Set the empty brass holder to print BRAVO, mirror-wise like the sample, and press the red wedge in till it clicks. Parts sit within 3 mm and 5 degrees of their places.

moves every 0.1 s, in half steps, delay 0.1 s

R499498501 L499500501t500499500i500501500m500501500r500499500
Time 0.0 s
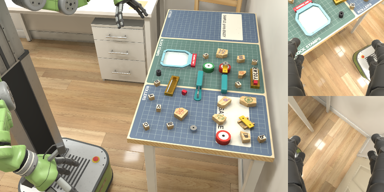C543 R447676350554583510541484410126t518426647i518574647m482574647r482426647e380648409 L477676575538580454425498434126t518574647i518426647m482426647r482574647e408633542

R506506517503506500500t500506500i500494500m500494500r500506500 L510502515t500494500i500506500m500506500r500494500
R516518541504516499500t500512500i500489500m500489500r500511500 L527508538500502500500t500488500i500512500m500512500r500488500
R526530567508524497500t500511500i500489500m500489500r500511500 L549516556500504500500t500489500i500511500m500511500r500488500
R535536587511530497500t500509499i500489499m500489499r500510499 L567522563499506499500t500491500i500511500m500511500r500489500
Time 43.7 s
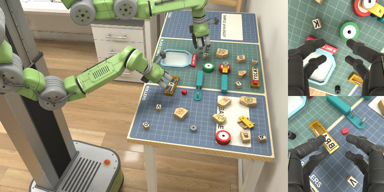C543 R515702487556575534551500414037t518474647i518526647m482527646r482473647e410671439 L559701544513599503520500402037t518526647i518473647m482473647r482527646e474635531

R474506444499564499500
R475510445499562499500
R477514449500558500500
R481522456500548500500
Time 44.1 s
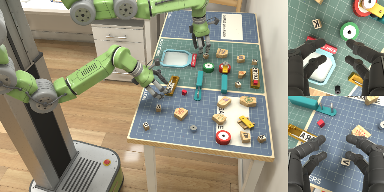C543 R510704473566575503504501400037t518474647i518526647m482527646r482473647e400673438 L559701544514599503520500402037t518526647i518473647m482473647r482527646e474635531

R484528468500536500500
R488526478499524501500
R494514492
hold
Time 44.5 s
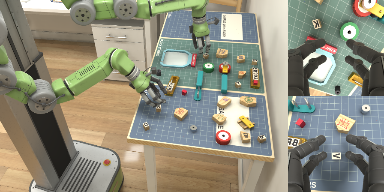C543 R508709468565575491485500401037t518474647i518526647m482527646r482473647e399673438 L559701543514599503520500402037t518526647i518473647m482473647r482527646e474635531

hold
hold
R499514499i500499500m500499500r500501500
R497530500t500505499i500493499m500494499r500507499
R497534500t500502500i500498500m500498500r500502500
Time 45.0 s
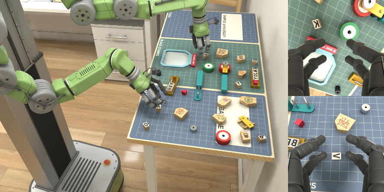C543 R508712468565576490485500401036t518474646i518526646m482526646r482474647e400674438 L559701544514599503520500402037t518526647i518473647m482473647r482527646e474635531

R497528500t500503499i500496499m500496499r500504499
R497522497t500507498i500489497m500489497r500511497
R497516497t500501500i500497500m500497500r500503500
R497508497t500498501i500504501m500503501r500497501
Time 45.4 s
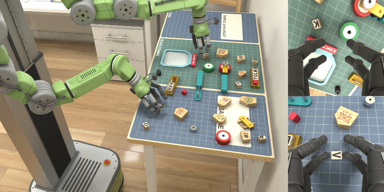C543 R508717468565576490485500401025t518479645i518520645m482520645r482480645e399674438 L559701544514599503520500402037t518526647i518473647m482473647r482527646e474635531

Ri500507502m500506502r500494502
Rm500504501
Rm500501500r500499500
Rm500496501r500504500
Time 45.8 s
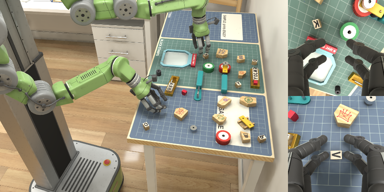C543 R508718468565575490485500401030t518477646i518523647m482524647r482476647e399674438 L559701544514599503520500402037t518526647i518473647m482473647r482527646e474635531

Rm500496501
Rm500496500
Rm500495499r500504500
Rm500494499r500505500
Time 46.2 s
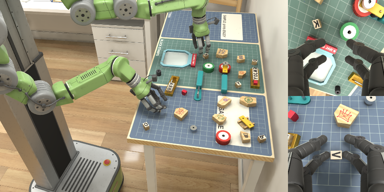C543 R508718468565575490485500401030t518477646i518523647m482519647r482481647e399674438 L559701544514599503520500402037t518526647i518473647m482473647r482527646e474635531

hold
Rm500495500r500505500
Rr500506499
R497500500m500494499r500507498
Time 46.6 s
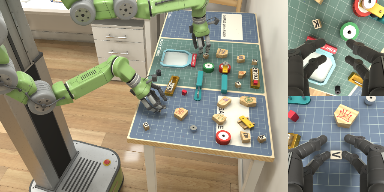C543 R508718468565575490485500401030t518477646i518523647m482518648r482482648e399674438 L559701544514599503520500402037t518526647i518473647m482473647r482527646e474635531

Rm500492497r500508497
hold
Rr500508497
hold
R499496499
R499480499
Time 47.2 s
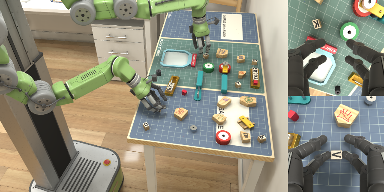C543 R508718468565576490485500401030t518477646i518523647m482518648r482483647e399674438 L559701544514599503520500402037t518526647i518473647m482473647r482527646e474635531

R500460503499496499500
R504444515499484499500
R512438531500468500500
R519450546500452500500
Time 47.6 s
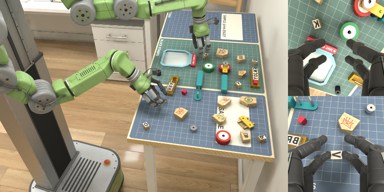C543 R509708472566575497497499400030t518477646i518523647m482518648r482483647e400673438 L559701544514599503520500402037t518526647i518473647m482473647r482527646e474635531

R525462558501442499500
R525480560500438500500
R525488563500434500500
R526494565501434501500
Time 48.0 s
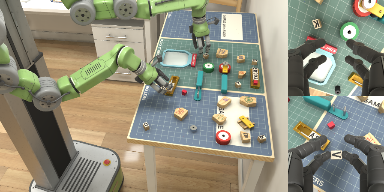C543 R514703484562575522534499406030t518477646i518523647m482518648r482483647e405671439 L559701544514599503520500402037t518526647i518473647m482473647r482527646e474635531

R526498565503434500500
R525502563503434500500
R525506560500436500500
R522510558500438500500
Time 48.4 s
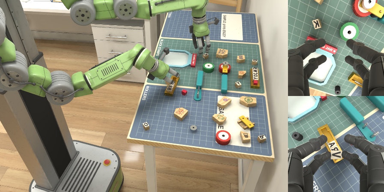C543 R520704500542575550577499437030t518477646i518523647m482518648r482483647e421666443 L559701544514599503520500402037t518526647i518473647m482473647r482527646e474635531

R519516552500444500500
R516524541501456501500
R509528528501468501500
R502518513500484500500
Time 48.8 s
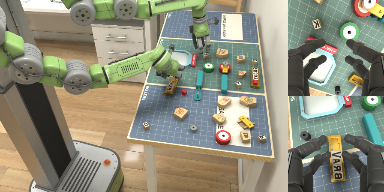C543 R524708509524575561593500463030t518477646i518523647m482518648r482483647e433659446 L559701544514599503520500402037t518526647i518473647m482473647r482527646e474635531

R497506503e511500503 Le504496501
hold
hold
hold
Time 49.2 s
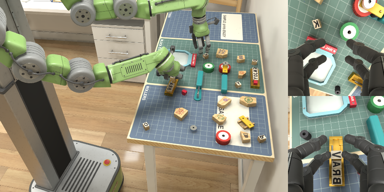C543 R524709510522575562594500467030t518477646i518523647m482518648r482483647e436658447 L559701543514599503520500402037t518526647i518473647m482473647r482527646e474635531

hold
R497508497500498500500
R494516497
R494518497
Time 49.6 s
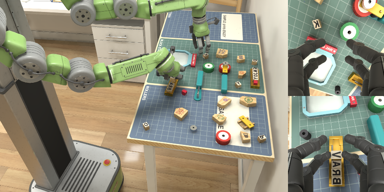C543 R524711510521576562595500468030t518477646i518523647m482518648r482483647e437658447 L559701544514599503520500402037t518526647i518473647m482473647r482527646e474635531

R496516499
R499512499
R499508499
R499504499
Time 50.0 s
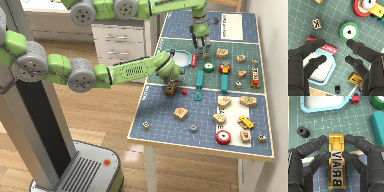C543 R524714510521575562595500468030t518477646i518523647m482518648r482483647e437658447 L559701543514599503520500402037t518526647i518473647m482473647r482527646e474635531

R499502499
R497502497
R497504497
R496504496
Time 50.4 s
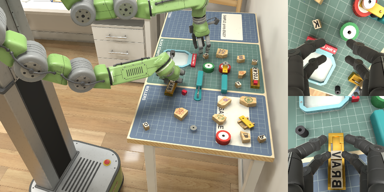C543 R524715510521576562595500468030t518477646i518523647m482518648r482483647e437658447 L559701544514599503520500402037t518526647i518473647m482473647r482527646e474635531

R496502496
R496502496
R497502497
hold
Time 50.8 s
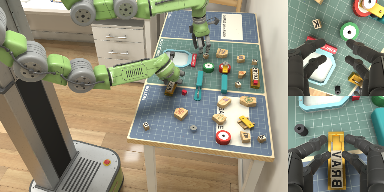C543 R523716509521575562595500468030t518477646i518523647m482518648r482483647e437658447 L559701544514599503520500402037t518526647i518473647m482473647r482527646e474635531

hold
Rm500497499r500502499 L496496496501510490500
Rm500499500r500501500 L494496494501520479500
Rm500501500r500499500 L493496496502528472500
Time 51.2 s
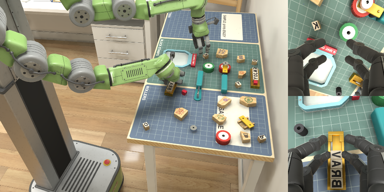C543 R524716509521575562595500468030t518477646i518523647m482518647r482482647e437658447 L559701543518598503516500401037t518526647i518473647m482473647r482527646e472636531

Rt500498500i500502500m500501500 L491494497502534466500
Rt500497500i500503500m500502500r500499500 L490494496501536462500
Rt500497500i500504500m500503500r500498500 L490496496498536462500
Rt500497500m500504500r500497500 L493496499497534466500
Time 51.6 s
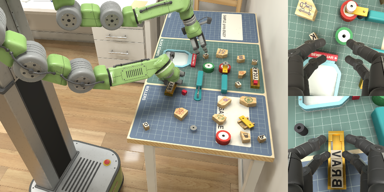C543 R523717509521576562595500468035t518475646i518525647m482520648r482480647e437658447 L559700542542591496491500400037t518526647i518473647m482473647r482527646e458646530

R499496499t500499500i500501500m500505499r500494499 L494496500494530472500
R499482499t500501500m500505499r500494499 L494498500493524476500
R496464496500502500500t500501500i500499500 L494500500495518482500
R488452480500506500500m500502500r500498500 L494498500497510489500
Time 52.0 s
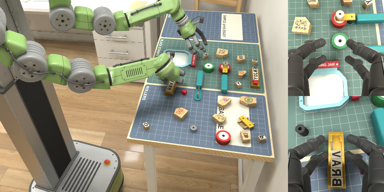C543 R523713509521575562595500467037t518474646i518527647m482526647r482474647e436658446 L558699542558580482470500405037t518526647i518473647m482473647r482527646e448653532

R478452462500512500500
R469458440500522500500
R459466421500528500500
R456478410500530500500
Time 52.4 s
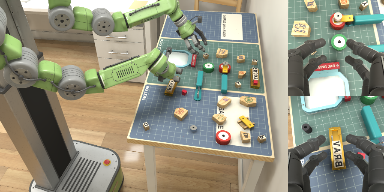C543 R519705500529576559590500457036t518474646i518526647m482527647r482474647e429663443 L558699542559578480469500405037t518526647i518473647m482473647r482527646e447654532

R455488406500532500500
R455496406500532500500
R453498407500532500500
R455500409499532501500 L499498499
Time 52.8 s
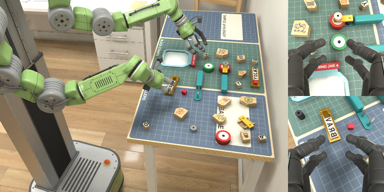C543 R509703478543575550576499435036t518474646i518526647m482527647r482474647e408671434 L558699542559579480469500405037t518526647i518473647m482473647r482527646e447654532

R455502406499534501500
R455506406500534500500
R456510407500532500500
R458514414500528500500
